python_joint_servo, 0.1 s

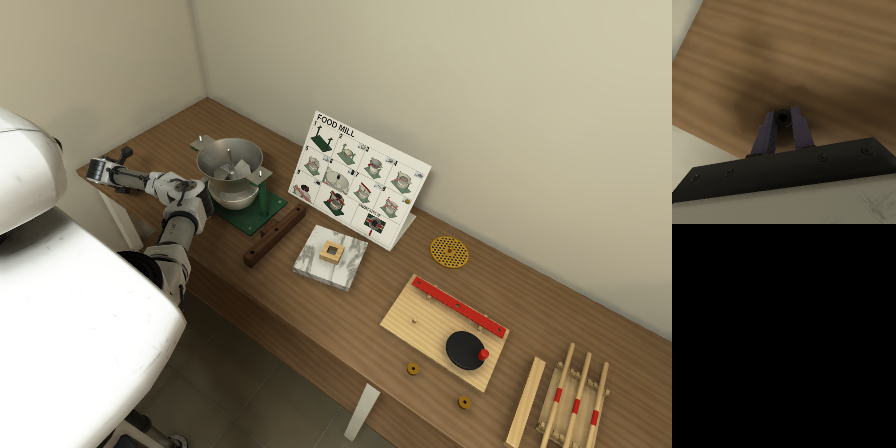R joints -31 77 -99 68 44 -67 -100, 604 628 803, 50 32 -81, 53 -85 0, 21. Torso joints 678. Base. Camera 159 -396 1786, 56 31 -77, 56 -82 8
arm.servo_j([-0.533, 1.336, -1.723, 1.186, 0.765, -1.164, -1.739])
arm.gripper.move(0.021)
torso.move(0.678)
base.move(0.000, 0.000, 0.000)

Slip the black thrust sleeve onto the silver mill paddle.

arm.servo_j([-0.525, 1.352, -1.713, 1.206, 0.775, -1.183, -1.744])
arm.gripper.move(0.000)
